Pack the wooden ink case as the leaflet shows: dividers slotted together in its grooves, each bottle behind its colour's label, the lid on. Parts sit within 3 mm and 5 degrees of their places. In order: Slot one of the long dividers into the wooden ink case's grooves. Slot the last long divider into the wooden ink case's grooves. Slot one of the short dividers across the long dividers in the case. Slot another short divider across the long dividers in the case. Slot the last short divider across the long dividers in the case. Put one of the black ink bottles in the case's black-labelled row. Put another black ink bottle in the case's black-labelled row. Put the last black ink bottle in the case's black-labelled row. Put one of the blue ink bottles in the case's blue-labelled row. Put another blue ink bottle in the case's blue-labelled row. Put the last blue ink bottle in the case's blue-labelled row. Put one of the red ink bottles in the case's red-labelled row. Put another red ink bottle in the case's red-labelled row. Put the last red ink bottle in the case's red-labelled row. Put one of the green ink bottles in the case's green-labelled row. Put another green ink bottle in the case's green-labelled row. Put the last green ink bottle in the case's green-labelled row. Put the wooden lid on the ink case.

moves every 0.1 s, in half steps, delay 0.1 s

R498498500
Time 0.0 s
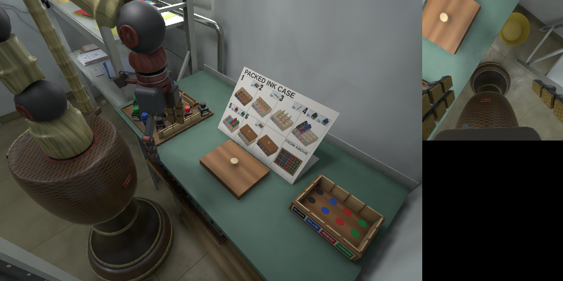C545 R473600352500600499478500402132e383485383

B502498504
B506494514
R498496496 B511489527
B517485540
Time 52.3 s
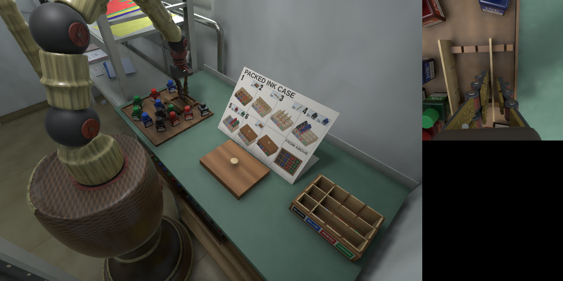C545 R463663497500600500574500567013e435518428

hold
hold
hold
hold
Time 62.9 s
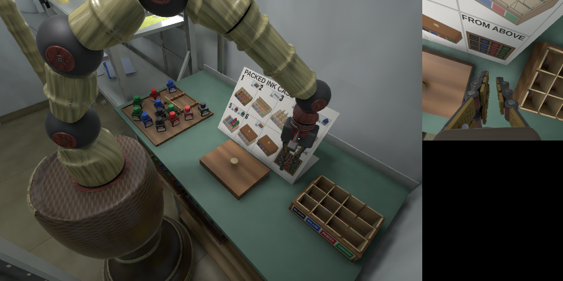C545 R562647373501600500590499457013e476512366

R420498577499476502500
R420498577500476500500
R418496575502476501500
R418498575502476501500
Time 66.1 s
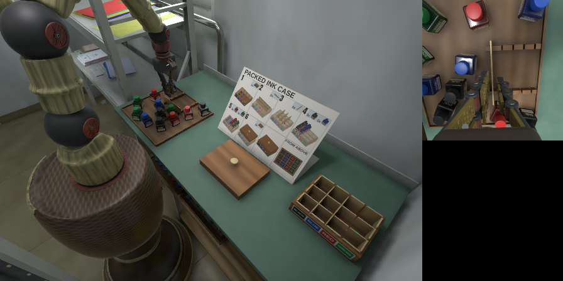C545 R448649485501600501574499567013e425505413

hold
R502498494
hold
hold
hold
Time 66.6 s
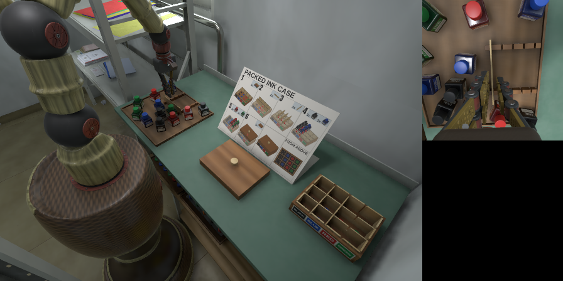C545 R448649484501600501574499567013e425505412

R498516496
R498536496
R499550494497500500500
R500548497
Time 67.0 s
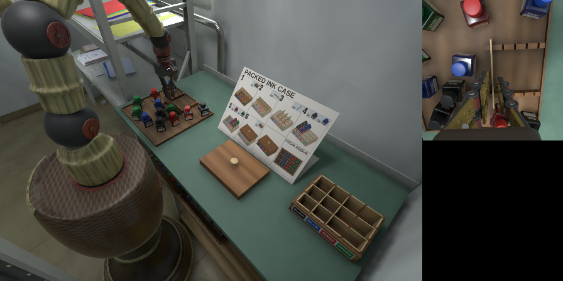C545 R448656484500600500574500567013e427508417

R500538497
R500526497503500500487
R498514496
hold
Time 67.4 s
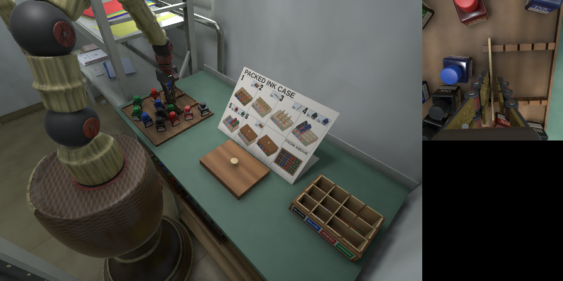C545 R448663484500600500574500567013e428512420

Re505502517
hold
hold
hold
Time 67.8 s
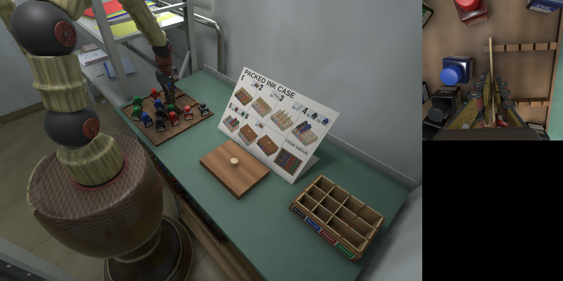C545 R448663484500600500574500567003e428511421

R500496497
hold
hold
R500474497
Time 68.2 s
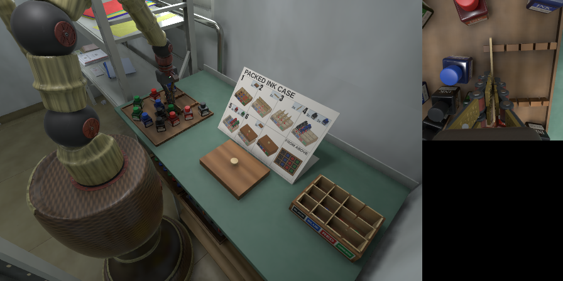C545 R448663484500600500574500567002e428511421

R500448497
R498418499
R501402493
R515400476498504499500
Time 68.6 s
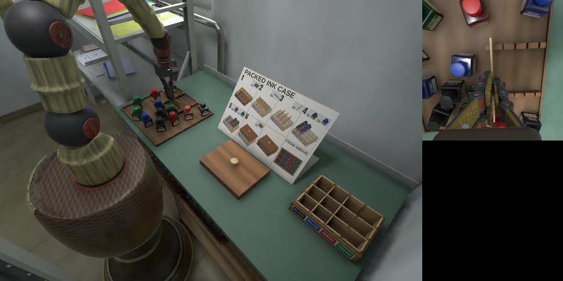C545 R448648484501600501574499567002e425504412

R532416454497510500500
R551450431499518502500
R564482415499522502500
R568500406498524499500
